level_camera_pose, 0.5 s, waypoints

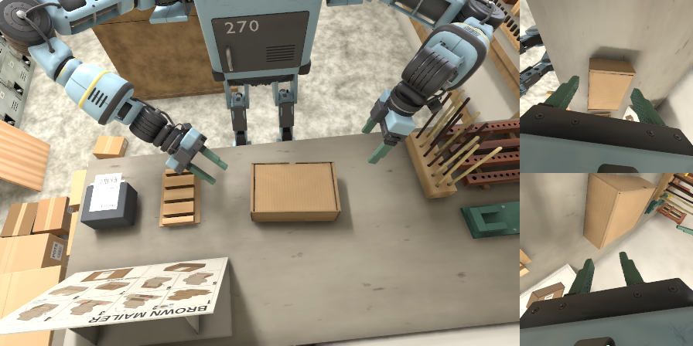R -138 695 367, 76 50 -40, 64 -61 46, 44. L 250 623 404, -27 95 -14, -6 -16 -98, 90. Base. Camera 840, -3 89 46, 100 4 0
R465674342576550460564439546044 L563656351473595486494484402090 B500500500

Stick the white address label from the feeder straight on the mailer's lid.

R451670342559543432551415489044 L562656351473595486495484401090
